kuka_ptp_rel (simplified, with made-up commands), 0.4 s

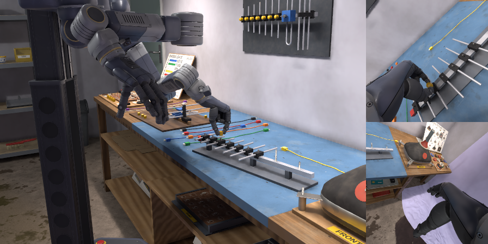R joints 5 88 87 124 -55 -104 -103, 291 -460 264, 0 0 -100, 94 -34 0, 96, tips 15 -12 123, 21 106 124, 4 106 125, -13 107 122, -28 104 102. L joints -8 34 -53 85 -13 -102 80, 475 -10 97, 3 2 -100, -89 -46 -4, 2, tips 17 -36 124, 16 -60 125, 7 -45 63, -10 -43 56, -22 -42 51. Torso joints 582. Base. Camera 464 -1270 452, -9 97 -24, 100 9 -4

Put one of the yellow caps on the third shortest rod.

L: PTP_REL {A1 0.39, A2 -0.28, A3 -0.06, A4 0.21, A5 -0.16, A6 0.19, A7 -0.23}
L: GRIP(0.0)
L: SET_thumb({thumb_x -1.6, thumb_y 0.1, thumb_z 0.1})
